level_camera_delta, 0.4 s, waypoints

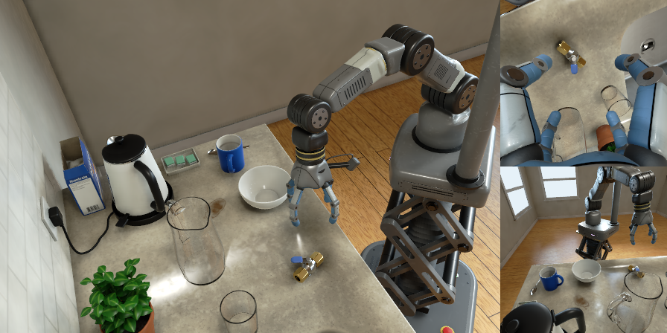R 56 776 697, -1 98 -21, -69 -16 -70, 94, tips 0 -54 123, 53 0 123, 0 53 123, -53 0 123. Camera 991, -7 67 74, 99 10 0

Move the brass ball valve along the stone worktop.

R500603500500500500501t500500500i500500500m500500500r500500500
